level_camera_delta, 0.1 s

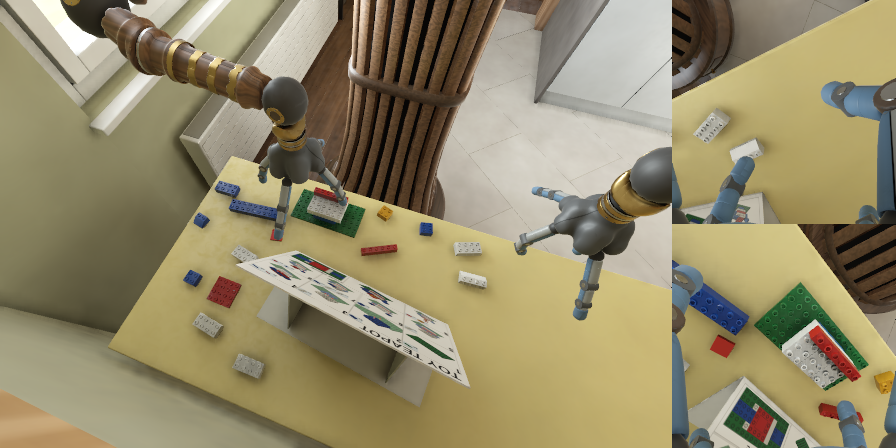R -91 689 454, 0 100 0, 95 -1 -32, 195, tips 0 -110 179, 146 0 157, 0 110 179, -146 0 158. L 482 665 276, 0 100 0, 100 0 0, 106, tips 0 62 179, 146 0 158, 0 -63 179, -146 0 157. Base. Camera 1493, 0 89 46, 100 0 0

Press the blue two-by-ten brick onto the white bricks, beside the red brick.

R471507497500498500500t500500500i499500501m500499499r501500501 L500500500500500500499t500500500i500500500m500500500r500500500 B500500500
